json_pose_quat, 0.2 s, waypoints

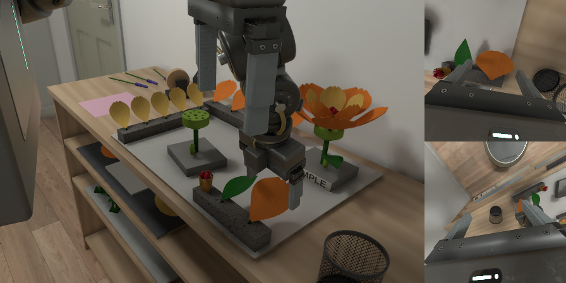R 342 -218 1243, 0 0 -100, 0 100 0, 110. L 504 -74 996, 21 15 -96, 28 -96 -9, 96. Base. Camera 201 -524 1371, 33 82 -47, 93 -37 1
{"right": {"position": [0.342, -0.218, 1.243], "rotation": [0.001, 0.000, 1.000, 0.001], "gripper": 0.110}, "left": {"position": [0.504, -0.074, 0.996], "rotation": [0.062, -0.982, -0.134, -0.117], "gripper": 0.096}, "base": [0.000, 0.000, 0.000]}

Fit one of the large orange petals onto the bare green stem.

{"right": {"position": [0.343, -0.217, 1.243]}, "left": {"position": [0.508, -0.069, 0.983]}}
